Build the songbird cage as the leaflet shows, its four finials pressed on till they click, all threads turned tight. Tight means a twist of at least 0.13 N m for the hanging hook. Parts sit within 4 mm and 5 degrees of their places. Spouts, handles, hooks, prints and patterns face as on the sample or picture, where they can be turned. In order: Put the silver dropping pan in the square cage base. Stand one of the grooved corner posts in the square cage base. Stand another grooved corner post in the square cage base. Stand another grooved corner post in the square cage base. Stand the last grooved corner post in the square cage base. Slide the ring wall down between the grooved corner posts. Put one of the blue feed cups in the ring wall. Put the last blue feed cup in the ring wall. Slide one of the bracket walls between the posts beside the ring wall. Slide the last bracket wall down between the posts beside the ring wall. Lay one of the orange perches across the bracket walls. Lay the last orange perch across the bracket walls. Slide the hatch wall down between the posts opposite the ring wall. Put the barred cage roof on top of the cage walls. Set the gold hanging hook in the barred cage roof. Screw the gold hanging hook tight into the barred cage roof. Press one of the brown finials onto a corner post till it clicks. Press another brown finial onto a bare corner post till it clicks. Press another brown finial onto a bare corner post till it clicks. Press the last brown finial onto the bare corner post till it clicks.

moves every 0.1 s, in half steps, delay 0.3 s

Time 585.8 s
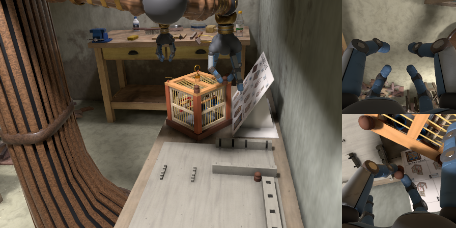C527 R547603535499600500593501537017t500482678i624500674m500519678r379500675e496519444 L482645767499600500562500421060t500540679i540500679m500460678r460500678e473547666

R484492599502466500500e515500591
R483498593502464500500e510500588
R479500585502464498500e508498584
R476500578502466498500e505500579
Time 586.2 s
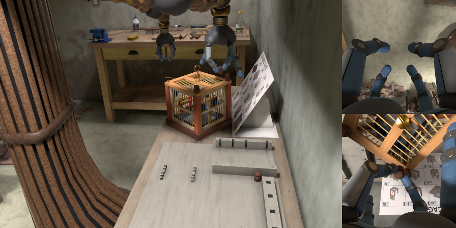C527 R545600557499600500581501559017t500482678i624500674m500519678r379500675e500518463 L482645767499600500562500421060t500540679i540500679m500460678r460500678e473547666

R474500570502466500500e501502571
R471500564502464500500
R470500557502464498500
R466500547500464498500
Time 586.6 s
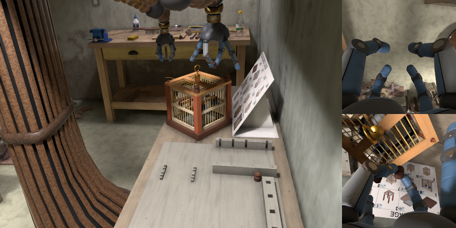C527 R541601575499600500562500578017t500482678i624500674m500519678r379500675e501517479 L482645767499600500562500421060t500540679i540500679m500460678r460500678e473547666

R465500539500464500500
R463500531502466500500
R462500523502466500500e499498525
R462500515500468500500e498496521
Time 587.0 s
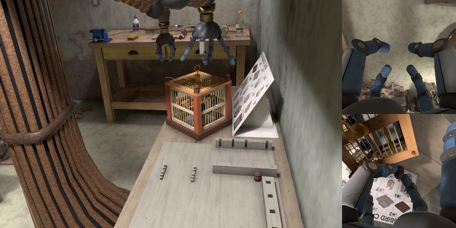C527 R533601588500600500535500594017t500482678i624500674m500519678r379500675e500517488 L482645767499600500562500421060t500540679i540500679m500460678r460500678e473547666

R465504511500474500500e497504517
R477518506500484500500e497510515
R488524502500492500500
R496512499
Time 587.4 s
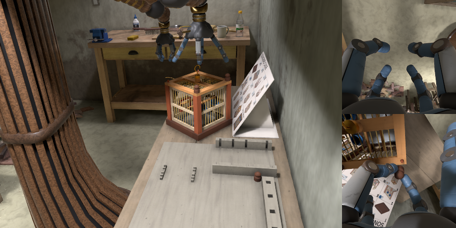C527 R526603591500600500514500599017t500482678i624500674m500519678r379500675e500517491 L482645767499600500562500421060t500540679i540500679m500460678r460500678e473547666

hold
hold
hold
hold
